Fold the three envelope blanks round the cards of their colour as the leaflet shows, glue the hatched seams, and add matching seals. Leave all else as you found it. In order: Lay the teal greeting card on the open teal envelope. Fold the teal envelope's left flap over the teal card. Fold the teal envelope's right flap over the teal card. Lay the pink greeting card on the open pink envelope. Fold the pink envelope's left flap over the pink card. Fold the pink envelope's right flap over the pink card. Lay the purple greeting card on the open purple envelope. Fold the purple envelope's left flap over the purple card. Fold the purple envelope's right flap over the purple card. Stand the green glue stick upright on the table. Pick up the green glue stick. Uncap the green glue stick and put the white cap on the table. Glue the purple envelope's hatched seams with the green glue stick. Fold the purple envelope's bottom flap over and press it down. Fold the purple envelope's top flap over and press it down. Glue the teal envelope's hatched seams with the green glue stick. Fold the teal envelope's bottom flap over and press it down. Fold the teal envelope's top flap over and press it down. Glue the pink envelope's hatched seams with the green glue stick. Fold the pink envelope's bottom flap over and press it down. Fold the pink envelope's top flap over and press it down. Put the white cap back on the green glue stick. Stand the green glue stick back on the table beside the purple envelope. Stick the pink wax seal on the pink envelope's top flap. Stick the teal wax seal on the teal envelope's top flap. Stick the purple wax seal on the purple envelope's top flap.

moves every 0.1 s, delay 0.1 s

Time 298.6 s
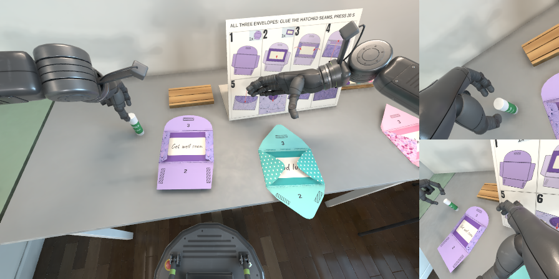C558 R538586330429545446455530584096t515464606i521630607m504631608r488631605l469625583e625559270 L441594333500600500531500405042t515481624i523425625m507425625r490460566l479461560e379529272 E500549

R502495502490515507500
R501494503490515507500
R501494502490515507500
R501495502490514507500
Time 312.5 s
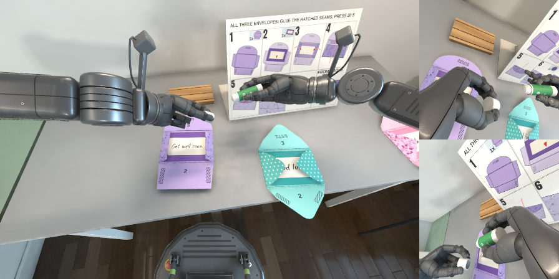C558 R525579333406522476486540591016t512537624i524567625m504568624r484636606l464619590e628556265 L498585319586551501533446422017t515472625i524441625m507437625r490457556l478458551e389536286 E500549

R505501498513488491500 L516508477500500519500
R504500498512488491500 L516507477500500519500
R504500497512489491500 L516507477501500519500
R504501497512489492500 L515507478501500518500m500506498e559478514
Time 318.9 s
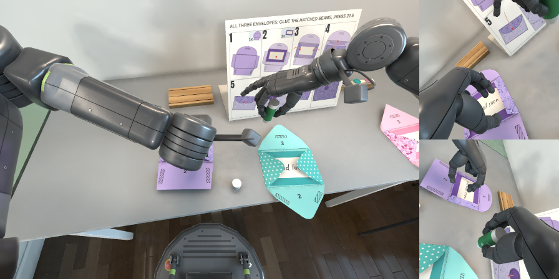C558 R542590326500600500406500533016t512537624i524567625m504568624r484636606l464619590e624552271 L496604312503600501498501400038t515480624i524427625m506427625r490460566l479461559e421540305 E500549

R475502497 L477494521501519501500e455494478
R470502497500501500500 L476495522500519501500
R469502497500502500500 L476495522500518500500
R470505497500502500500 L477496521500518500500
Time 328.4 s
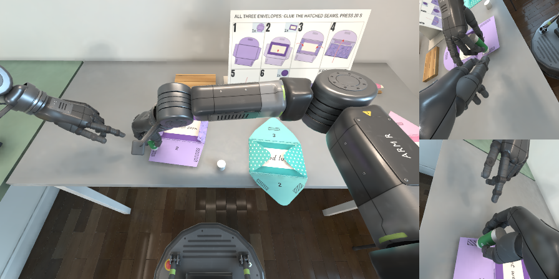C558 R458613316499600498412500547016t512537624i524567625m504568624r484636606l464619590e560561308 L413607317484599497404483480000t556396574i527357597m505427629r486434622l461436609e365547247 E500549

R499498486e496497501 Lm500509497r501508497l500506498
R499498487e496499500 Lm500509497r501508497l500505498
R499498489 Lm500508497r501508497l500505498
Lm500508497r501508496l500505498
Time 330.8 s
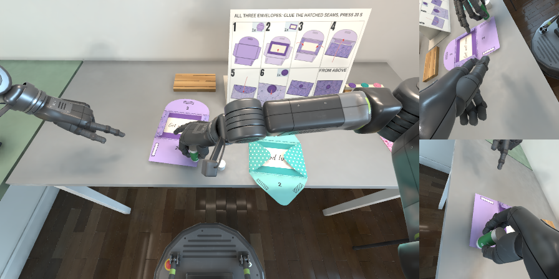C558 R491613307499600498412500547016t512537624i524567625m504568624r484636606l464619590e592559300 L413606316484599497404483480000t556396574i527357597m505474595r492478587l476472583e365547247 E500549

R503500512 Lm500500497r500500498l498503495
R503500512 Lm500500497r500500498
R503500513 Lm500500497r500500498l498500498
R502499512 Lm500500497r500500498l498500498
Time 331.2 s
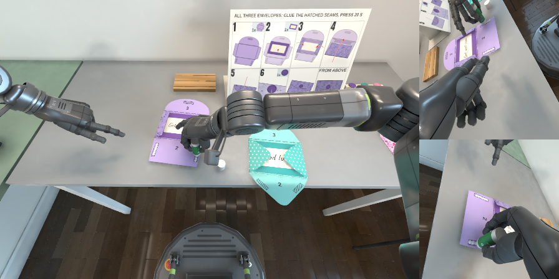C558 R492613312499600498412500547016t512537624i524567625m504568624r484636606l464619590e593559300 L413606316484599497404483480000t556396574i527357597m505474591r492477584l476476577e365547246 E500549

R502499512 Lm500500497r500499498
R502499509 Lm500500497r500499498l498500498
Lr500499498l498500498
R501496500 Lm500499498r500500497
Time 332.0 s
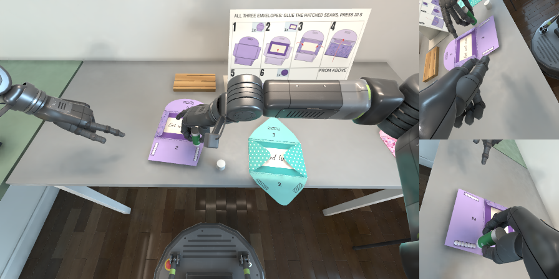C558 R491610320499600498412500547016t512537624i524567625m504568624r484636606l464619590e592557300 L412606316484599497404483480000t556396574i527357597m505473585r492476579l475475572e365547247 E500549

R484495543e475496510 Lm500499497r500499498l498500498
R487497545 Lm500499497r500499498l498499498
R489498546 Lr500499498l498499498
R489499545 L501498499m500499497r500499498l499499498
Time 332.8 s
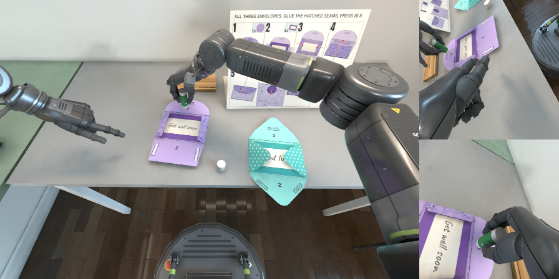C558 R479609359499600497412500547016t512537624i524567625m504568624r484636606l464619590e569558307 L413607317484599497404483480000t556396574i527357597m505471578r492474573l474473566e365547246 E500549

R499500517 Lm500499498r499499498l499499498
Lm500499498r499499498l499499498
Lm500499498r500499498l499499498
Lm500499498r500499498l499499498
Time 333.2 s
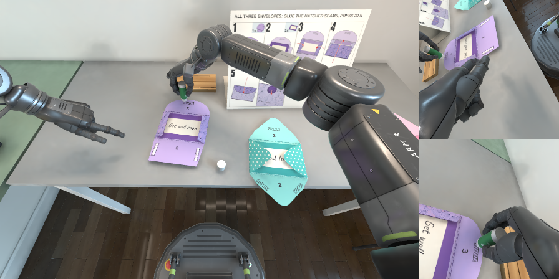C558 R478609366499600497412500547016t512537624i524567625m504568624r484636606l464619590e561559308 L413607316484599497404483480000t556396574i527357597m505469575r491473570l473471563e365547246 E500549

Lm500499498r500499498l499499498
R500500499 Lm500499498r500499498l499499498
R500506498e497500501 Lm500499498r500499498l499499498
R500511497 Lm500499498r500499498l499499499
R500507498500500500500 Lm500498498r500499498l499498499
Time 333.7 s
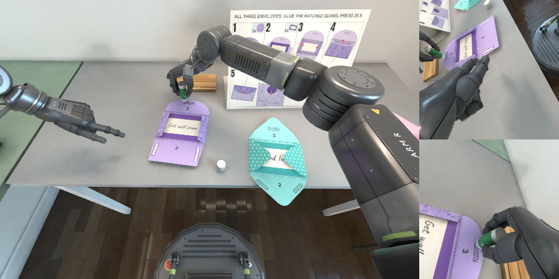C558 R478610366499600498412500547016t512537624i524567625m504568624r484636606l464619590e561559308 L413607316484599497404483480000t556396574i527357597m505468573r491471567l473470560e365547246 E500549

R501502498 Lr500498498l499498499
R506499498 Lm500498498l499498499
R512499497 Lr500498498l499499498
R514498497 Lm500499498l499499498
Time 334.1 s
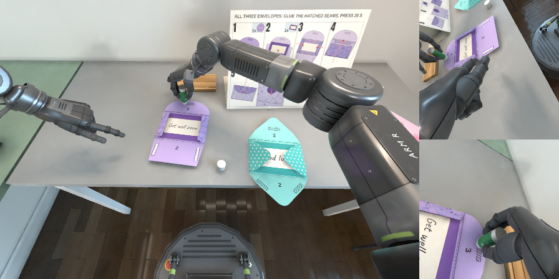C558 R479613366499600498412500547016t512537624i524567625m504568624r484636606l464619590e562560308 L413607316484599497404483480000t556396574i527357597m505466570r491469565l472468558e365547246 E500549

R515498497 Lm500498498r499498498l499499498
R514499497 Ll499498499
R513499498 Lm500498498r500498498l499498499
R508499498 Lm500498498r500498498
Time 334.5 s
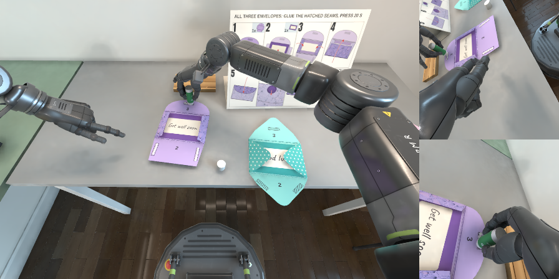C558 R485613365499600498412500547016t512537624i524567625m504568624r484636606l464619590e568561307 L413607316484599497404483480000t556396574i527357597m505464568r490467563l472466556e365547246 E500549

R503498499 L503500497
R501493499 L514505488m500498498r500498498
R502487498500499499500 L526511478l500499500
R509486491498497493500 L532513473m500498498r500498498
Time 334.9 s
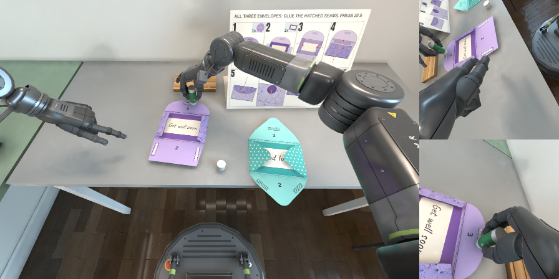C558 R486612365499600498412500547016t512537624i524567625m504568624r484636606l464619590e570560307 L415608314484599497404483480000t556396574i527357597m505461565r491465561l471465555e365548246 E500549

R516488484496494487500 L534514472m500499499
R519489481496493485500 L534514472
R520490480495492484500e498480501 L531513474500500500500
R520492480495492484500e496480501 L520507484
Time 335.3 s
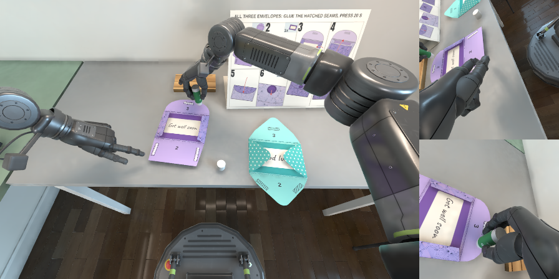C558 R492607359515599494410516540016t512537624i524567625m504568624r484636606l464619590e570554307 L429614303483599497404483479000t556396574i527357597m505460564r490463559l471464555e365549244 E500549

R519494480495492484500 L507501494
R519497479495492483500
R519499479495493483500
R520501479496493484500
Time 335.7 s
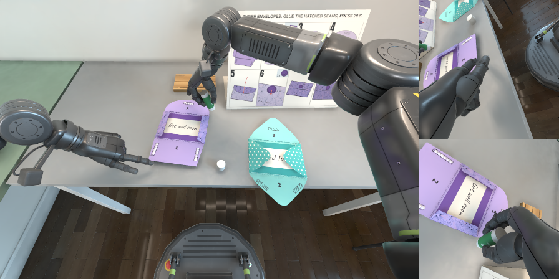C558 R502605351539592490413540527016t512537624i524567625m504568624r484636606l464619590e569547308 L434617299483599497404483480000t556396574i527357597m505460564r490463559l471464555e365550245 E500549

R521502480496492484500
R520504480495492484500
R518505481495493485500
R512502488497496490500
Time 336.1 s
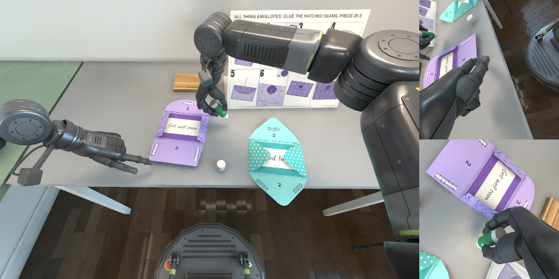C558 R511606342561579490422561514016t512537624i524567625m504568624r484636606l464619590e567545308 L434617299483599497404483479000t556396574i527357597m505460564r490463559l471464555e365550245 E500549

R505500495
hold
hold
R501507500 L501506500499500502500
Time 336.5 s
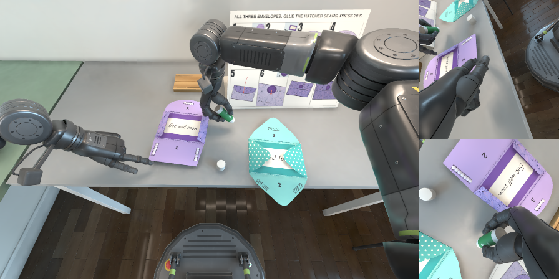C558 R514606339568573491428568510016t512537624i524567625m504568624r484636606l464619590e567545308 L434617299483599497404483479000t556396574i527357597m505460564r490463559l471464555e365550245 E500549

R501514500 L500513502499500504500
R501511500 L500516502
L501514502
Rt506521493r498502498 L502508504500500501500
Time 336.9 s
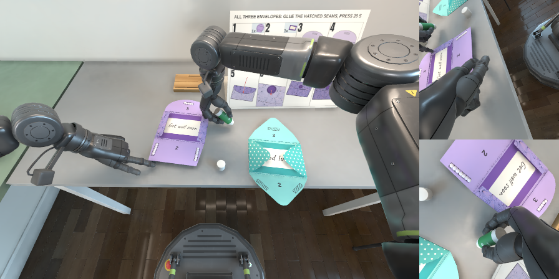C558 R514610340567574491427568510016t512537624i524567625m504568624r485635607l464619590e567547308 L433622300480598495404479480000t556396574i527357597m505460564r490463559l471464555e366550248 E500549

Rt507520493r497503497 L502502507
Rt508520493r497505496 L502499509
Rr496504496 L502499508
Rt503521492m501491497r496504497 L501499505
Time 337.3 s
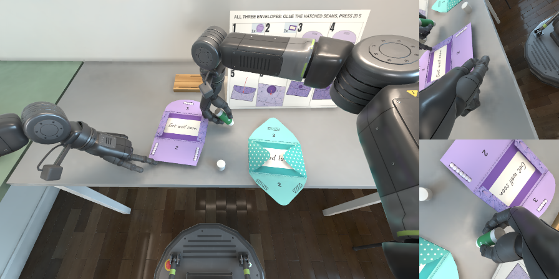C558 R514610340567574491427567510016t516536625i524568625m504567624r484635607l464619590e567547308 L434624304479598495404479480000t556396574i527357596m505460564r490463559l471464555e366551252 E500549

Rt499521492m501492497r496504496 L501498502
L501493501
L501487503
L501480506e501491503
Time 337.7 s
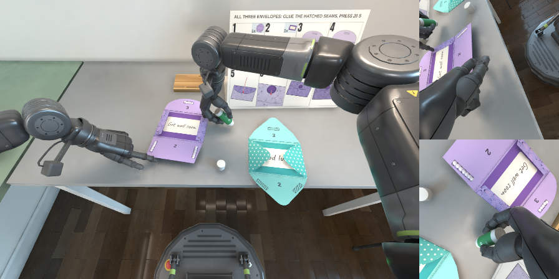C558 R514610340567574491427567510016t515536625i524568625m505567624r482637605l464619590e567547308 L434622305479598495404479480000t556396574i527357597m505460564r490463559l471464555e367550253 E500549

Re495498501 L502475511
L504472520
L506473530
Rt503520492 L508484539
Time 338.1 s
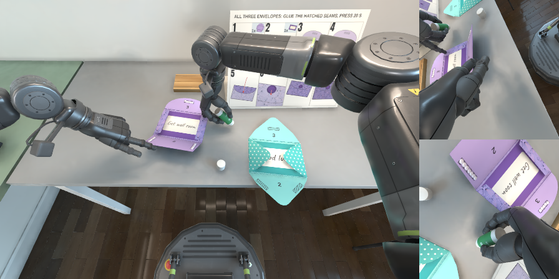C558 R514610340567574491427567510016t514536625i524568625m505567624r481638604l464619590e567546308 L435612312479598496404479480000t556396574i527357597m505460564r490463559l471464555e368546256 E500549

Rr499501499 L510495545
Rr500501499 L512508544
L511518541
Rt502520493 L509525532
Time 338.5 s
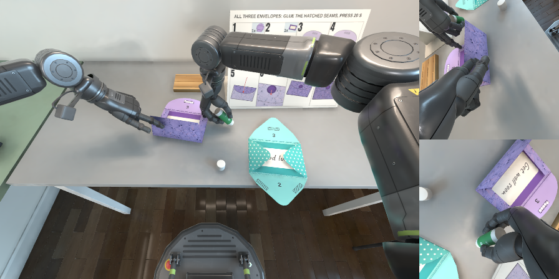C558 R514610340567574491427567510016t515536625i524568625m505567624r482638604l464619590e567546308 L439612330479598495404479480000t556396574i527357597m505460564r490463559l471464555e376545271 E500549

L506527521
L503523511e508508510
R500500496 L501517504e505505506
R498495486 L501509501
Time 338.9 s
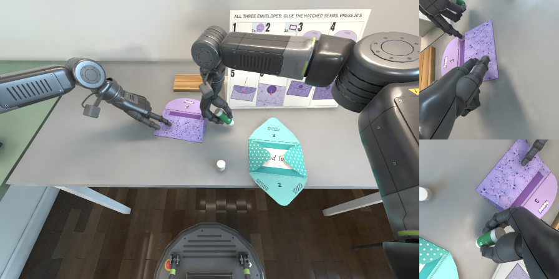C558 R514610340567574491427567511016t515536625i524568625m505567624r482638604l464619590e567546308 L441622339479598495404479480000t556396574i527357597m505460564r490463559l471464555e382549280 E500549

R495490474
R493491465t503520493
R493496461t502520493 L501498499
R495504469e502499500 L502484505
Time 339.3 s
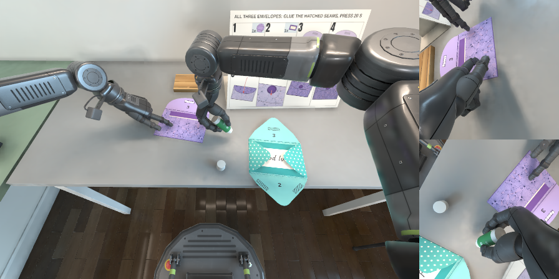C558 R511607328568573491428568510016t515536625i524568625m505567624r481639603l464619590e569544308 L441624339480598496404480480000t556396574i527356595m505460564r490463559l471464555e382550280 E500549

R496508480 L504471514
R498506490t501520493 L507476528
R500502496 L510491540e528499527
Rt502520493 L511499546e536503532
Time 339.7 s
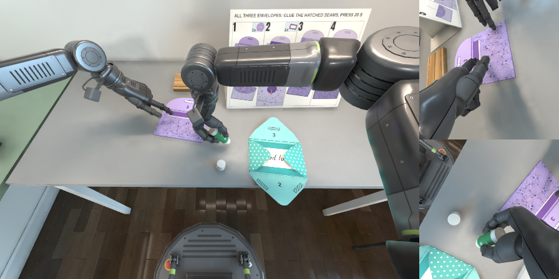C558 R509609321568573491428568511016t514536625i524568625m505567624r480638604l464619590e569544308 L443615348480598496404479480000t556396574i527357597m505460564r490463559l471464555e386547284 E500549

Rt503520493 L511500546e539506531
Rr501500500 L511500546e544509530
L510500543e547510527
Rt502520493 L506499526
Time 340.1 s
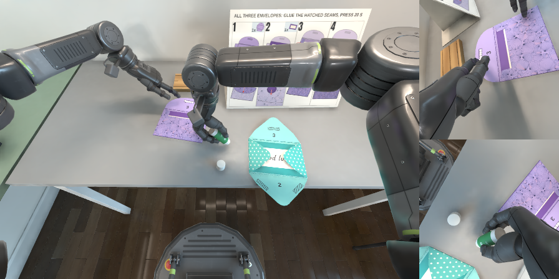C558 R509609320567574491427567511016t515536625i524568625m505567624r481638604l464619590e569544307 L447616368480598495404479480000t556396574i527357597m505460564r490463559l471464555e403550297 E500549

hold
hold
L500499499
hold
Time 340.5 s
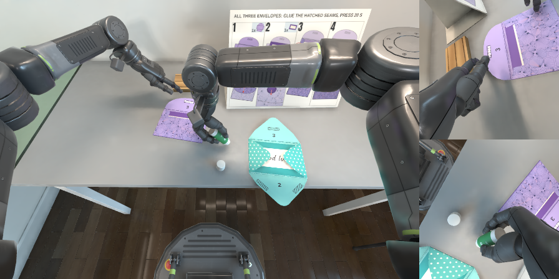C558 R509610320567574491427567511016t515536625i524568625m505567624r480638604l464619590e569544307 L448616373479598495404479480000t556396574i527357597m505460564r490463559l471464555e410551301 E500549

hold
L503504498500494500500
L505511496500490499500
L503516495500493500500
